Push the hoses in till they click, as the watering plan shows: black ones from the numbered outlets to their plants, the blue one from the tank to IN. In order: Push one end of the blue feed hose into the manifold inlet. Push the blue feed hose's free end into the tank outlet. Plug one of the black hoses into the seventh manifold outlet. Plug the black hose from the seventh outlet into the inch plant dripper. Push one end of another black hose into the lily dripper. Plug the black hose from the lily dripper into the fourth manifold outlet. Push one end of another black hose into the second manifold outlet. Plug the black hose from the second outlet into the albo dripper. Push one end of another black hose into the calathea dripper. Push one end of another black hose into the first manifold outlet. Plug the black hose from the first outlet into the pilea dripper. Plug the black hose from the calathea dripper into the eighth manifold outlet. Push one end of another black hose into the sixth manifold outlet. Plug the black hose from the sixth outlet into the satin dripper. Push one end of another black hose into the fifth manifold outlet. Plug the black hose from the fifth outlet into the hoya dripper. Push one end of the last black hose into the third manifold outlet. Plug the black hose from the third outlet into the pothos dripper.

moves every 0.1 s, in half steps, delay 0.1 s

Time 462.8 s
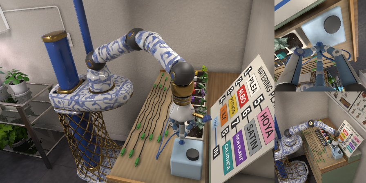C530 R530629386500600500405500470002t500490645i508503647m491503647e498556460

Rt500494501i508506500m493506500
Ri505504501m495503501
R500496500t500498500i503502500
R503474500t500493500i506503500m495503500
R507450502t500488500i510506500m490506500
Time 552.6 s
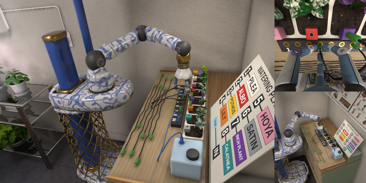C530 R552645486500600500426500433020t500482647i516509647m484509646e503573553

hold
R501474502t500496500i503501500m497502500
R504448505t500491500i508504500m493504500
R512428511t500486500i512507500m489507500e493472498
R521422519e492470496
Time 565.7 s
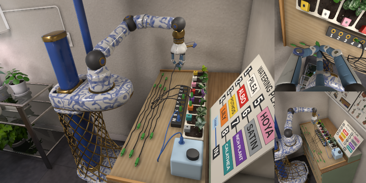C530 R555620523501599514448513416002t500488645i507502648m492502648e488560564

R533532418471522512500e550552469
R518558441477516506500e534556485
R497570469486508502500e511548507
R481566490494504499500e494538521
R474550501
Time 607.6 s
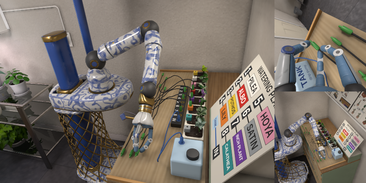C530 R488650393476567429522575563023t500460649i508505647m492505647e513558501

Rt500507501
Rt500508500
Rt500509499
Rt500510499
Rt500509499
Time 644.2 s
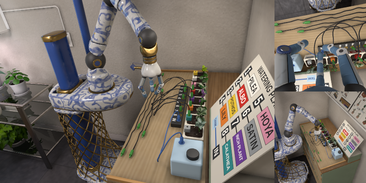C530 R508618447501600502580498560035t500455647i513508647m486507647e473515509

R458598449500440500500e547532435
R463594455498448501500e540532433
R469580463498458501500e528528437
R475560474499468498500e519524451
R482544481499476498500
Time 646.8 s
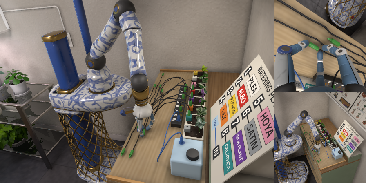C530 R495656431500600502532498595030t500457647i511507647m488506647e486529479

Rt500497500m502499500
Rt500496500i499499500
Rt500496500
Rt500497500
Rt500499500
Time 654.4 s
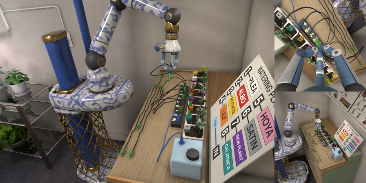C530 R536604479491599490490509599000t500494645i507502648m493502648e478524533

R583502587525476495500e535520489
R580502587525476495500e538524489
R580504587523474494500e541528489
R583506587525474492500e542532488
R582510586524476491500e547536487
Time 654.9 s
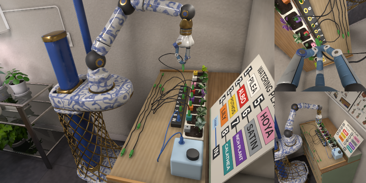C530 R557604502494599508468491594000t500494645i507502648m493502648e487530532

R578520584524478491500e545542488
R563548570519482492500e542544494
R548574554515488493500e535542502
R530580540509494495500e526538509
R517574530505498496500
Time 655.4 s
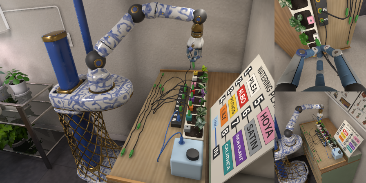C530 R575613522497597524451478584000t500494645i507502648m493502648e499542530

R511558525
R508540522
R505520512
R501506504
hold
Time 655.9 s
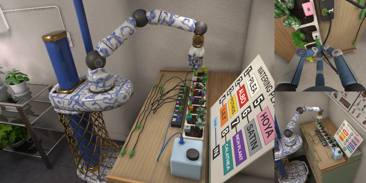C530 R578626528498597525450477583000t500494645i507502648m493502648e502547533

hold
hold
hold
R497506497
R496512495
R497512497
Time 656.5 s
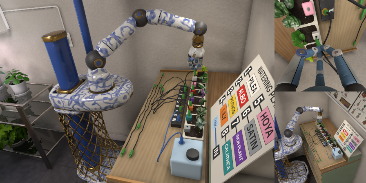C530 R578627528498597526450477583000t500494645i507502648m493502648e502547533

R500510503
R501508504
R503510503
R501512502t500504498i488494493m513494493
R501512502t500505498i486493492m514493492
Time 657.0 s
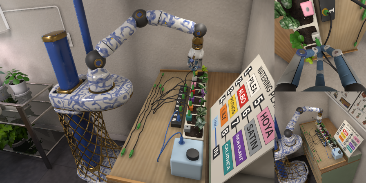C530 R578629528498597526450477583000t500494645i507503648m493503648e503548533

Rm514492491
Rt500502499i489494494m511494493
R500508497
hold
hold
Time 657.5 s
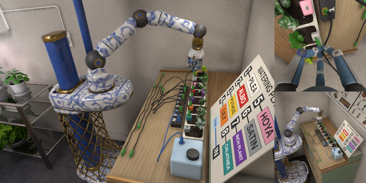C530 R578629529498597526450477583000t500496644i507504648m493504649e503548533

R500502497
R500494497
R500488497m513493493
R502482499t500503499i488494493
R500486500t500504498i487493492m515493492
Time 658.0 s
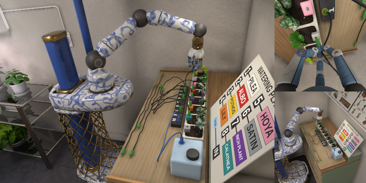C530 R578628529498597526450477583000t500495645i507503648m492503648e502548533

R500492500t500505498i485493491m516492491
R500498500t500506497i484492490m517492490
Rt500507496i483492489m518491488
Ri482491488m519491488
Rt500508496i481490488m520490487
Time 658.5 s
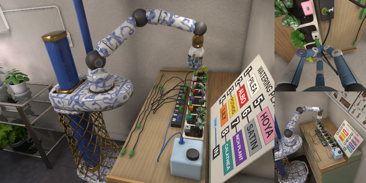C530 R578626529498597526450477583000t500495645i507503648m492503649e502547533

R499500498503500500500t500509495i480490486m521490486
R500500497507500502500t500510495i479489486m522489485
R501500494513500503500t500511494i478489485m523488484
R501502494515500503500i478488483m524488483
R499502496513500503500t500512493i477487483m525487482
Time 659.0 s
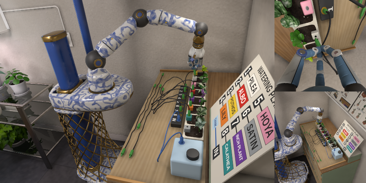C530 R578626528497595530450472582000t500495645i507503648m493503648e503547530

R499502496510500502500t500513492i476487481m526487481e509508489
R500502497507500502500t500514492i475486481m527486480
Rt500514491i474486479m528486479
Rt500515491i473485479m528485478
Rt500516490i472485477m529485477
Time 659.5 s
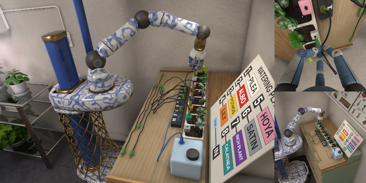C530 R578627528495593538450465580000t500495644i506503648m493503648e505549527

Ri471484476m530484475
R499502498t500517489
R499508498
R500510500
R500510503
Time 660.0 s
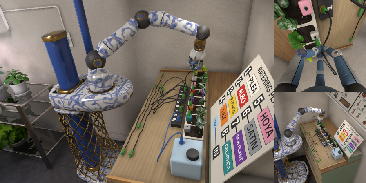C530 R578628527495593538450465580000t500496644i506503648m493503648e505549527

R501512504t500515490i472484476m529484476
R503514503t500513491i474485478m528484478
R503510503t500512493i475485480m526485480
R501512502t500514491i473484477m529484476
R503512500t500515491i471483476m530483475
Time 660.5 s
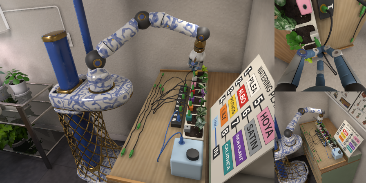C530 R578629529495592538450465579000t500497643i506504648m494504648e506550528

Rt500514491
hold
hold
R502502496
R502494496
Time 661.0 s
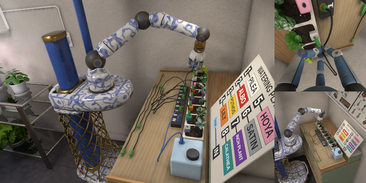C530 R578630529495592538450465579000t500498643i506505648m494504648e506550528

R500488497
R499482498
R500486500t500512493i474484479m527484479
Rt500506497i481488487m520488486
Rt500503499i485490490m516490490
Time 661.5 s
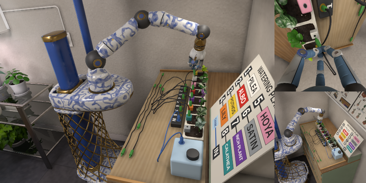C530 R578627528495593538450465580000t500498643i506504648m494504648e505549527

hold
Rt500504498
Rm517491489
hold
hold
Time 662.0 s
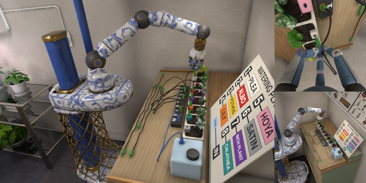C530 R578627528495593538450465580000t500497644i507503648m493503649e505549527

hold
hold
hold
hold
hold
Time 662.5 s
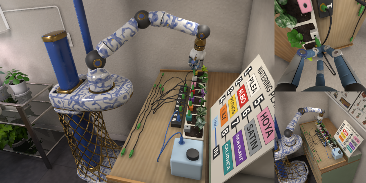C530 R578627528495593538450465580000t500497644i507503648m493503649e505549527

hold
hold
R501502494
R499504490
R499508493
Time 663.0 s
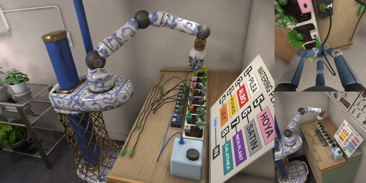C530 R578627528495593538450465580000t500497644i507503648m493503649e505549527

R500508500
R501508504
R503508503
R501508502
R501510502t500506497i481489487m519489487
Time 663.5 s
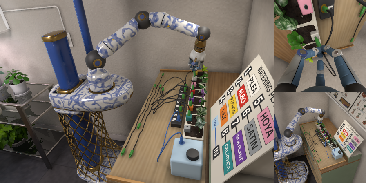C530 R578629528495593538450465579000t500497644i507504648m493504649e506550527

Rt500508496i479488485m522487485
Rt500510494i476486482m524486481
R502506496t500512493i474485480m527485479
Rt500513491i472483477m529483476
R500506497499500498500t500514491i471483476m530483475
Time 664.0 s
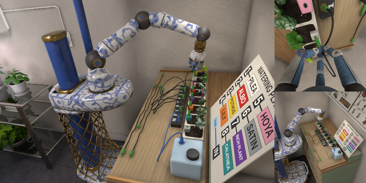C530 R579629529495592538450465579000t500498643i506504648m494504648e506550527

R501506494490500498500
R501504494479500497500e490502532
R502504496473500496500
R502504496472500497500
R502506493472500497500
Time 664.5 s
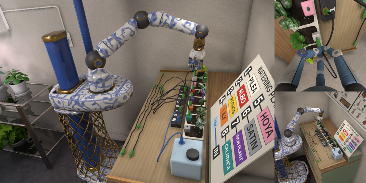C530 R579629528497596527450475583000t500498643i506504648m494504648e504550532

R501508494472500495500t500510494i476485481m525485481
R501508494472500495500t500506497i481488486m520488486
R499508496473500496500t500502499i486491490m515491490
R500508497483500498500t500501500i487492492m514492492
R502508499t500502499i486492491m515492490
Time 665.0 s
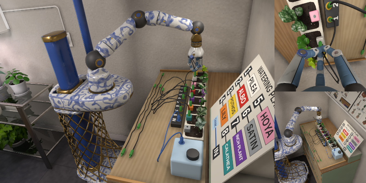C530 R579630526500600503449497586000t500497643i507504648m493504649e500550541

Rt500504499i484492490m516491490
Rt500504498i483491489m518491489
Rt500505498i482490488m519490488
Rt500506497i481490487m520489487
Rt500507497i480489487m521489486
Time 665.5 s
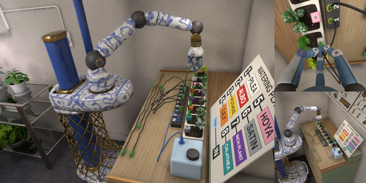C530 R579630526501600501450500586000t500497643i507504648m493503648e500551542

Rt500507496i479488485m522488485
R500510500t500508496m523487484
R498514501t500509495i477487483m524487483
R498516501t500508496i478488484m523487484
R500518500t500504498i483491489m518490489
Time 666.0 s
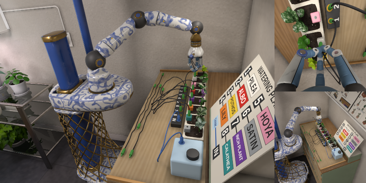C530 R579630526501600501450500586000t500498643i507504648m493504648e500551542

R500518500t500500501i489494494m512494493
Rt500499501
Ri489494494
hold
Rt500500501
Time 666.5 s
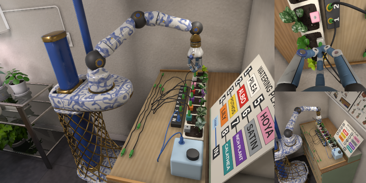C530 R578631526501600501450500586000t500497643i507504648m493503648e500551542

R501508502
R501500502
R500494500
R500490500
R500490500t500501500i488494493m513493493
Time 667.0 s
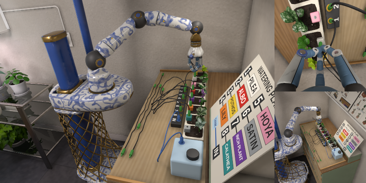C530 R579630526500600500450500586000t500497643i508504649m492503649e500551542

Ri486493492m514493492
Rt500502499i485492491m516492491
Rt500503499i484492490m517491490
Rt500504498i483491489m518491489
Rt500505497i482491488m519490487
R500496500t500506497i481490487m520490487e501504507
R500494500t500507497i480489487m521489486
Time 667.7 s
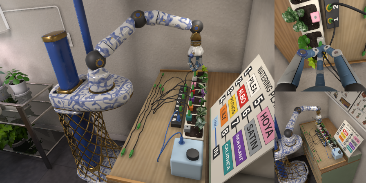C530 R579629526500600501450500586000t500497644i507503649m493503649e500550542

Rt500508496i479489485m522489485
Ri478488484m523488484
Rt500509495i477487483m524487483
Rt500510494i476487482m525486482
R500502500i475486482m526486481
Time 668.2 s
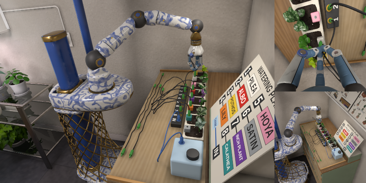C530 R579628526500600501450500586000t500497644i507504649m493503649e500550542

R499508498t500511493i474486480m527485479
R497514500t500512493i473485479m528485479
R497514500t500513492i473484478m528484477
R500512500i472484477m529484477
Rt500514491i471483476m530483475
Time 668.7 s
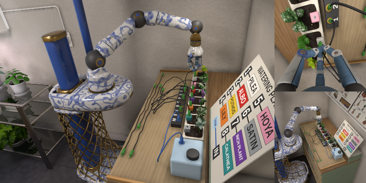C530 R578629526501600501450500586000t500498643i507504648m493504649e500551543

Ri470483475m531483475
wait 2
Rt500513492i473484477m528484477
Rt500504497i484491487m517491487
Rt500492502i500500496m501500496
Rt500487503i507504498m494504498
Rt500485505i507504499m493504499
Rt500485505i506504500m493505499
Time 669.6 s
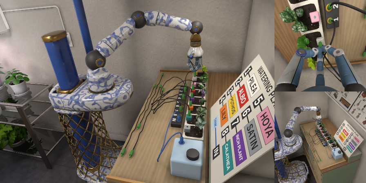C530 R578630526500600501450500586001t500495642i509505646m491504647e500551543

Rt500495501m496503500
Rt500501500i501501500m499501500
hold
Rm501499501
Ri499499500
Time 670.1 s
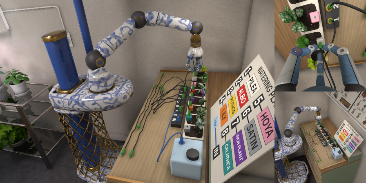C530 R578631526500600501450500586017t500484647i514508646m486508646e500551543

hold
hold
hold
R500502500t500505500i497498501m505497500
R500506500i496498501
Rt500505500i496498500m505497500
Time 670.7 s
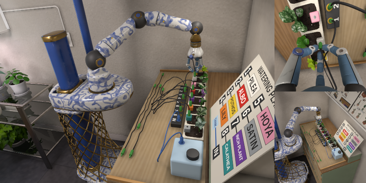C530 R579631526500600501450500586011t500487647i513507647m488507647e500551543

Rt500505500i494497499m506497499
Rt500500499i499499499m506497499
Rt500504498i494497497m505497497
Rt500506496i491495495m508495495
Rm507496495
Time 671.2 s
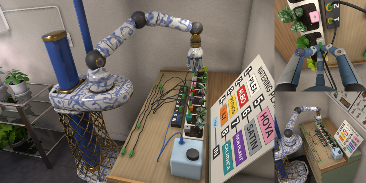C530 R579631526500600501450500586004t500490646i510506647m493504647e500551543

R500502500
hold
R502504499
R502508499
R500512500t500505498
R500516500
R500518500
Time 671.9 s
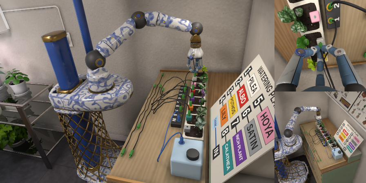C530 R579632526501600501450500586003t500491646i510506647m493504646e500552543

R502520499
R500522500
hold
hold
hold
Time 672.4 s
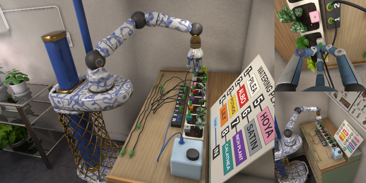C530 R579632526501600500450500586003t500491646i510506646m492504646e500552543

R501510502
R501500502
R500494500
R500490500
hold
R500494500
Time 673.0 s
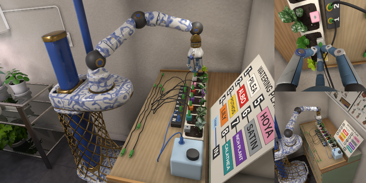C530 R579631526500600500450500586002t500491646i509506647m493503646e500551542

hold
hold
R500496500
R500494500
R500494500
hold
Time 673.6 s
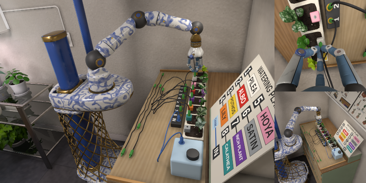C530 R579631526500600500450500586002t500491646i509506647m493503646e500551542

hold
hold
R500510500
R498518501
R497522500
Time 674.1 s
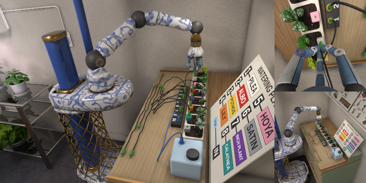C530 R579630526501600500450500586002t500491646i509506647m493503646e500551542

R499524498
R500526500
R501526502
R503524500
hold
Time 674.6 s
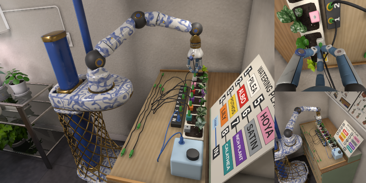C530 R579632526501600500450500586002t500492645i509506646m493504646e500551542

R503524503
hold
R498522504e501512510
R494516502
R496516501
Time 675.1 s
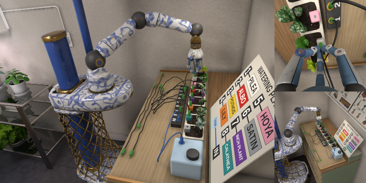C530 R579633526501600500450500586002t500491646i509506646m493503646e500552543

R497516497
R500516497
R503516497
R503516500
R500516503
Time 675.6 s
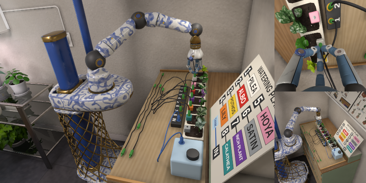C530 R578633526501600500450500586002t500491646i509506646m493503646e500552543

hold
hold
R503516503
hold
R503516503
